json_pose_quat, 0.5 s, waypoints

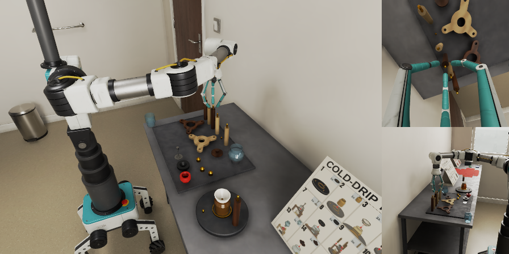R 657 -43 922, 0 0 -100, -61 79 0, 35, tips 0 -24 199, 20 12 200, -21 12 200. Base. Camera 230 -982 1497, 25 78 -57, 94 -34 -5
{"arm": {"position": [0.657, -0.043, 0.922], "rotation": [0.000, 0.322, -0.947, -0.001], "gripper": 0.035, "thumb": [0.000, -0.024, 0.199], "index": [0.020, 0.012, 0.200], "middle": [-0.021, 0.012, 0.200]}, "base": [0.000, 0.000, 0.000]}

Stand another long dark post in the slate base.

{"arm": {"position": [0.657, -0.043, 0.886], "thumb": [0.000, -0.024, 0.200], "index": [0.021, 0.012, 0.200]}}
